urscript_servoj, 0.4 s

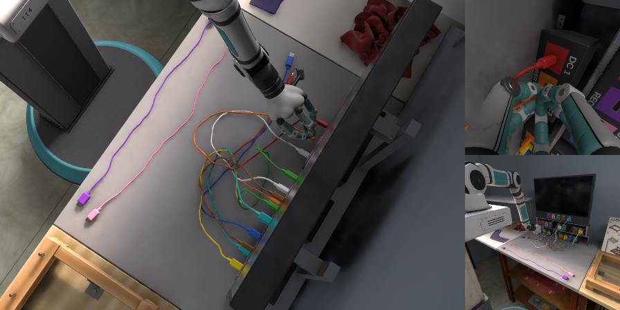R joints -21 83 79 41 -42 23, 744 150 49, 82 -15 -56, 33 -66 67, 5, tips 0 -17 146, 3 -5 142, 6 6 144, -5 3 144, -16 -1 145. Torso joints 875. Base. Camera 748 -244 1274, -11 19 -98, 85 53 1
servoj([-0.3735, 1.4552, 1.3847, 0.7113, -0.7397, 0.3981])
rq_move(247)
set_thumb([0.000, -0.017, 0.146])
set_index([0.003, -0.005, 0.142])
set_middle([0.006, 0.006, 0.144])
set_ring([-0.005, 0.003, 0.144])
set_little([-0.016, -0.001, 0.145])
set_torso([0.875])
set_base([0.000, 0.000, 0.0000])

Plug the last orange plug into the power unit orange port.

servoj([-0.3667, 1.4657, 1.3507, 0.7188, -0.7204, 0.3784])
rq_move(255)
set_thumb([0.000, -0.004, 0.138])
set_index([-0.008, 0.002, 0.134])
set_middle([-0.005, -0.007, 0.133])
set_ring([0.006, -0.009, 0.133])
set_little([0.002, 0.000, 0.134])
set_base([0.000, 0.000, -0.0001])
